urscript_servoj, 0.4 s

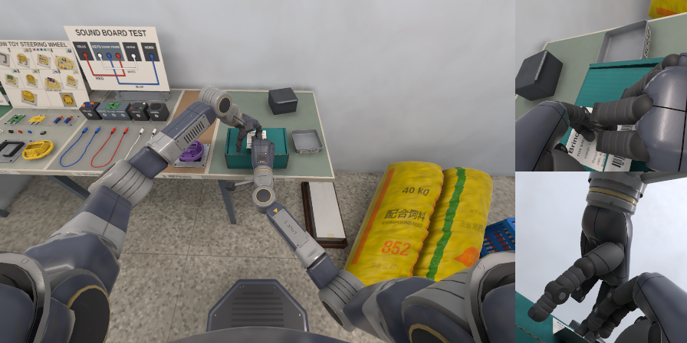R joints -19 13 -18 78 -94 -35 97, 603 2 112, 85 3 -53, 53 1 85, 16, tips 15 30 124, 23 61 125, 6 61 126, -10 41 62, -22 40 56. L joints 16 64 -63 62 59 -67 -9, 620 34 107, -5 6 -100, -71 70 8, 83, tips 15 2 125, 24 -96 126, 6 -95 125, -10 -40 66, -21 -39 60. Torso joints 580. Base. Head 0 54. Camera 105 0 632, 59 0 -81, 0 -100 0
servoj([-0.3347, 0.2217, -0.3117, 1.3676, -1.6450, -0.6150, 1.6852]) # right
rq_move(212) # right
set_thumb([0.015, 0.030, 0.124]) # right
set_index([0.023, 0.061, 0.125]) # right
set_middle([0.006, 0.061, 0.126]) # right
set_ring([-0.010, 0.041, 0.062]) # right
set_little([-0.022, 0.040, 0.056]) # right
servoj([0.2772, 1.1255, -1.0939, 1.0776, 1.0268, -1.1662, -0.1596]) # left
rq_move(34) # left
set_thumb([0.015, 0.002, 0.125]) # left
set_index([0.024, -0.096, 0.126]) # left
set_middle([0.006, -0.095, 0.125]) # left
set_ring([-0.010, -0.040, 0.066]) # left
set_little([-0.021, -0.039, 0.060]) # left
set_torso([0.580])
set_base([0.000, 0.000, 0.0000])
set_head([-0.0010, 0.9436])

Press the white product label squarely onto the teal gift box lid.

servoj([-0.3369, 0.2100, -0.3120, 1.3837, -1.6364, -0.6160, 1.6720]) # right
rq_move(207) # right
set_thumb([0.015, 0.028, 0.124]) # right
set_ring([-0.010, 0.041, 0.064]) # right
set_little([-0.022, 0.040, 0.057]) # right
servoj([0.2649, 1.1277, -1.0983, 1.0489, 1.0323, -1.1771, -0.1654]) # left
rq_move(27) # left
set_index([0.024, -0.096, 0.125]) # left
set_middle([0.006, -0.101, 0.126]) # left
set_ring([-0.010, -0.040, 0.065]) # left
set_head([0.0002, 0.9422])
